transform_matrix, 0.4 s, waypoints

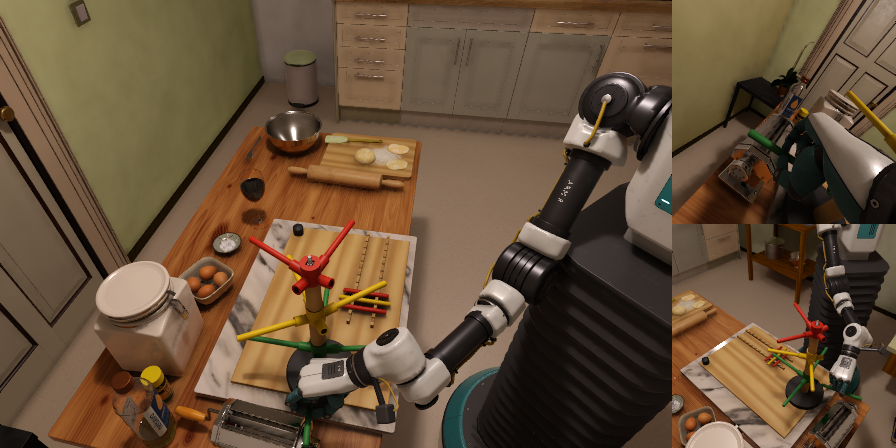R 663 -224 898, 36 -6 -93, 73 -61 32, 1, tips 18 35 106, 19 56 108, 7 45 63, -10 43 56, -22 42 51. Base. Camera 802 108 1712, -40 -61 -69, -82 58 -3
matrix: 0.589 0.726 0.356 0.663 0.789 -0.611 -0.060 -0.224 0.174 0.316 -0.933 0.898; gripper: 0.001; thumb: 0.018 0.035 0.106; index: 0.019 0.056 0.108; middle: 0.007 0.045 0.063; ring: -0.010 0.043 0.056; little: -0.022 0.042 0.051
base: 0.000 0.000 0.000

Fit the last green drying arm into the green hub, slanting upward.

matrix: 0.669 0.645 0.370 0.658 0.718 -0.689 -0.097 -0.235 0.193 0.331 -0.924 0.894; gripper: 0.000; thumb: 0.019 0.041 0.104; index: 0.020 0.051 0.105; little: -0.021 0.041 0.051
base: 0.001 0.000 0.000
